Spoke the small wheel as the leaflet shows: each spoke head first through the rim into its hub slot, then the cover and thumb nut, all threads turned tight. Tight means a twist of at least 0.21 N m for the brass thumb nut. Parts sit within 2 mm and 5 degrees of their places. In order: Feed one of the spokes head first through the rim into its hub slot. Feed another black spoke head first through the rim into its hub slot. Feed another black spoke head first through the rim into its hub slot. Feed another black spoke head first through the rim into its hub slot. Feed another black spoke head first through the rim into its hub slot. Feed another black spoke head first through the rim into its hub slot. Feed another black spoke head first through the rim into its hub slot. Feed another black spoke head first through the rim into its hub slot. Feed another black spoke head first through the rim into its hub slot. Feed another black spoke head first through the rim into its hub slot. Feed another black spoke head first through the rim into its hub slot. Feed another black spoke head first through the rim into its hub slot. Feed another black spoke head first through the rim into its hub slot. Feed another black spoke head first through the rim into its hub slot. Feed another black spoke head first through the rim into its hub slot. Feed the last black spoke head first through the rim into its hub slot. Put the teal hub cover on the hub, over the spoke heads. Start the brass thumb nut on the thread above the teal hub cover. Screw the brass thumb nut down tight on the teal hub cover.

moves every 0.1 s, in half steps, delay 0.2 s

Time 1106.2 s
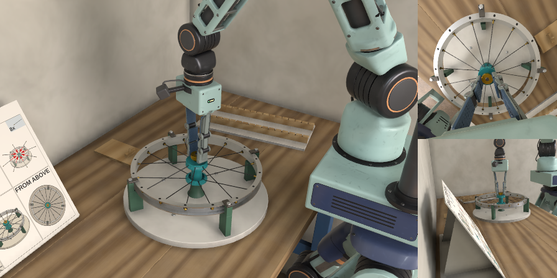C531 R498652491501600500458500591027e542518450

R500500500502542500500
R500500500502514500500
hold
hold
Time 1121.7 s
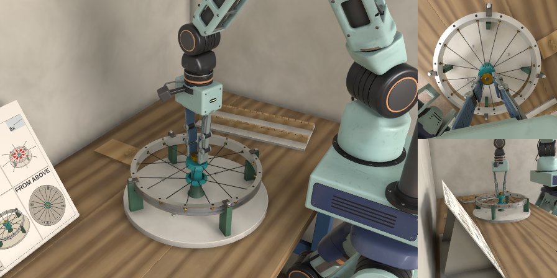C531 R499652491501600500441501580027e542518452

R500500498502542502500
R500500500502514500500
hold
hold
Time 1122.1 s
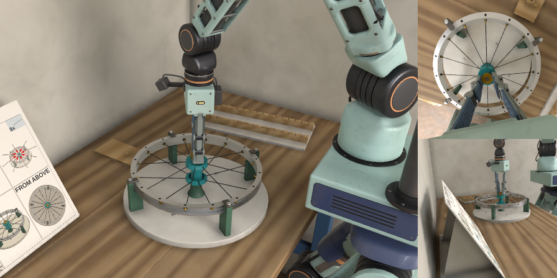C531 R499653491501600500492500600027e540520446

R500500500502498500515
hold
hold
hold
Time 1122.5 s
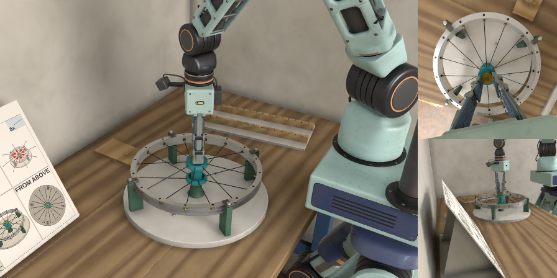C531 R499653491501600500492500600033e540520446

R500500500500484500500
R500500500500456498500
R500500500498426498500
R500500500498406500500
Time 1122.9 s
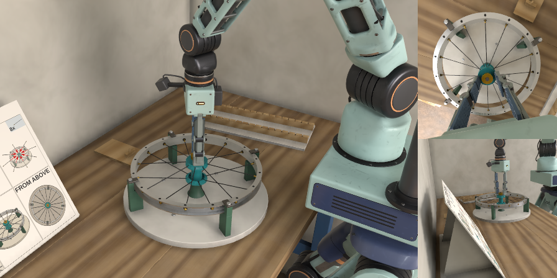C531 R499653491501600501482499598042e541519448

R500500500500398500500
R500500500500394500500
R498500500498392500500
R500500500498392498500
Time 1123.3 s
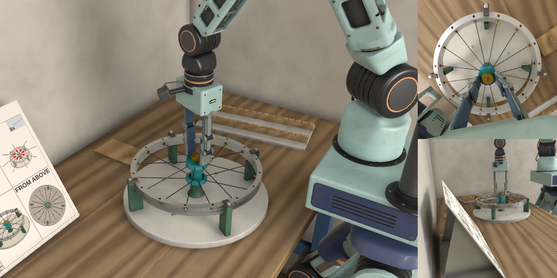C531 R499653491501600501422500562042e543516455

R500500500500392500500
R500500500500392500500
R502498500498394498500
R500498500498394500500
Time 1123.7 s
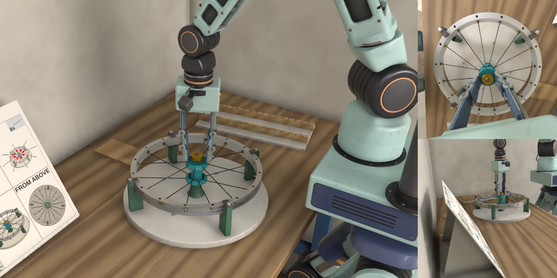C531 R499653491501600501401501484042e545514463

R500500500498396500500e506498520
R500500500500392500500
R498500500500392500500
R500500500500392500500
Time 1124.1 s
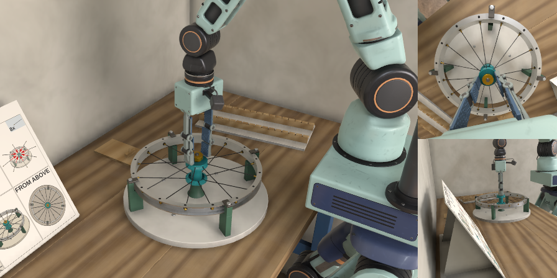C531 R499653491501600500445501417042e547514468

R500500500500394500500
R500500500500394498500
R500500500498394498500
R500500500498394500500
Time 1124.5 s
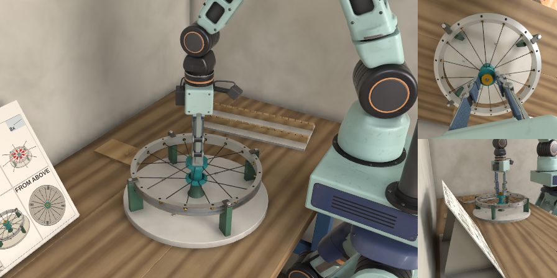C531 R499653491501600501524501403042e549513473

R502500500500394500500
R502500500500392500500
R500500500500392500500
R500500500500392500500e504502517
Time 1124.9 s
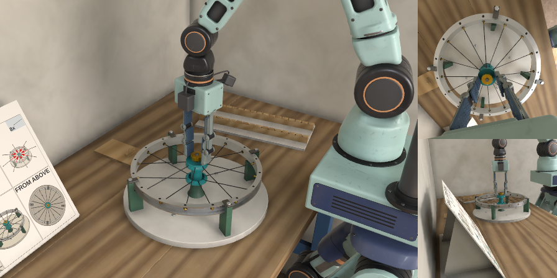C531 R499652491501600501587500451042e550513479

R500500500498392500500
R500500500498394500500
R500500502500402500500
R500500500500416500500
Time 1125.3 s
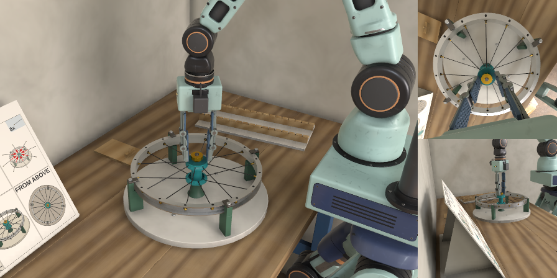C531 R499653491501600500595499532042e552514484

R500500498500442500500
R500500500500474500500
hold
hold
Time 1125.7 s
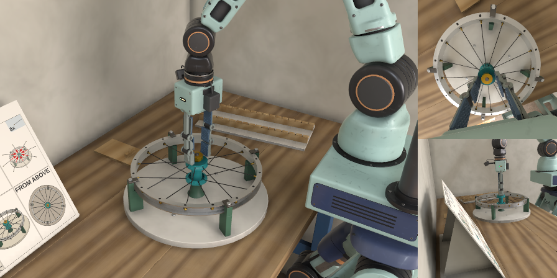C531 R499653492501600501567499575042e552514486

R500500500500500500460
R500500500500500500460
R500500500500502500460
hold
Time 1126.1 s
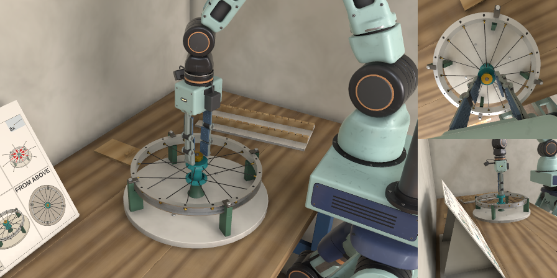C531 R499653492501600501564499577040e552514486

R500500500500500500500
hold
hold
hold
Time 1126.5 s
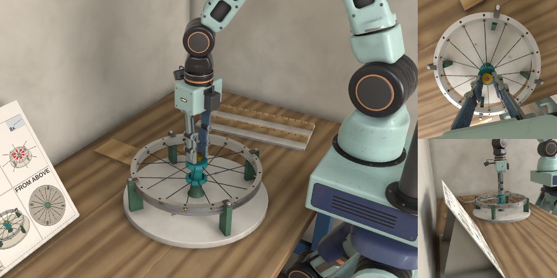C531 R499653491501600500565499576027e552514486

R500500502500530500500
R500500502500562500500
R500500502500586500500
R502500502500602500500
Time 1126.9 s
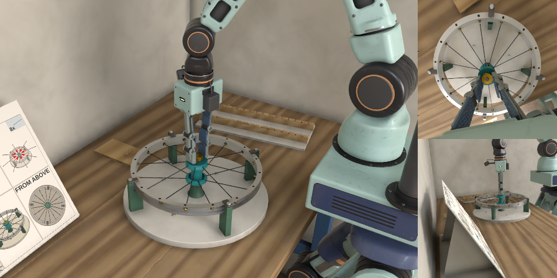C531 R499653491501600500576499565027e552514486

R502500502502606500500
R502500502502608500500
R502500502500606500500
R502500502500606500500
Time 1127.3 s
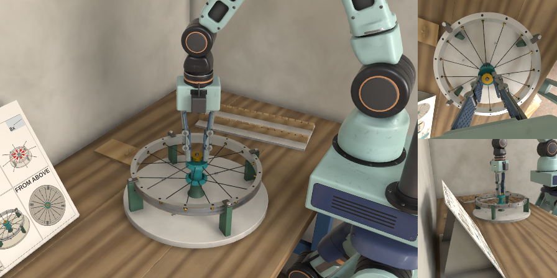C531 R498653491501600500600499495027e551514481

R503500503502608500500e491498469
R504500501502608500500
R504500501502608500500
R504500501502608500500
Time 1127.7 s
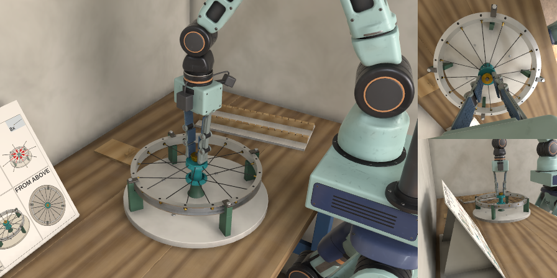C531 R498653491501600500557500418027e549513475

R504500501502606500500
R504500501500606500500
R504500499500608500500
R504500499502606498500
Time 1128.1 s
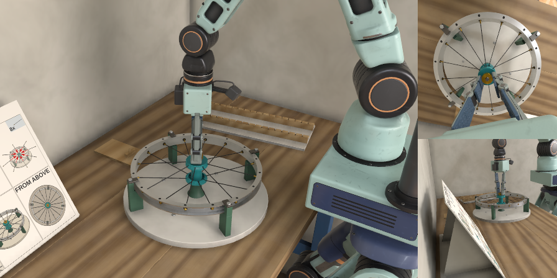C531 R498653491500600500479500402027e547513470

R504500499500608498500
R504502499500606500500
R505502497500606500500
R505502497500604500500
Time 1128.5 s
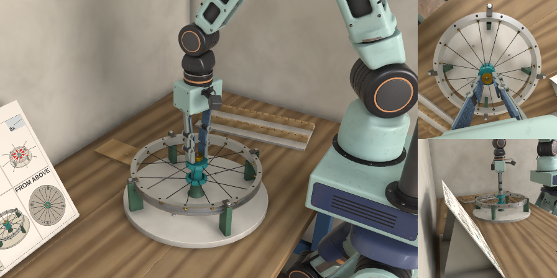C531 R498653492501600500415501448027e546514465

R503502497500596500500e492508465
R502502498500576498500
R502502500500546500500
R502502500500520500500
